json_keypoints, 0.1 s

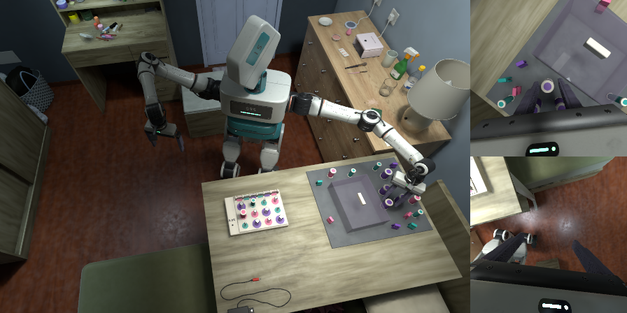R 381 -355 252, 0 0 -100, 0 -100 0, 128. L 363 743 98, 22 -9 -97, -34 -94 1, 50. Base. Camera 1007 124 1375, -49 -12 -86, -22 98 -1
{"right": {"points": [381.0, -355.3, 371.6, 381.2, -281.3, 251.6, 381.0, -429.3, 251.6]}, "left": {"points": [335.7, 753.8, 214.6, 350.5, 709.6, 98.5, 374.7, 775.8, 97.8]}, "base": [0.0, 0.0, 0.000]}

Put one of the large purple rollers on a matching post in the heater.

{"right": {"points": [380.9, -355.4, 371.6, 381.1, -281.4, 251.6, 380.9, -429.4, 251.6]}, "left": {"points": [336.5, 753.9, 213.8, 351.4, 710.3, 97.6, 375.6, 776.4, 97.2]}, "base": [-0.1, 0.0, 0.000]}
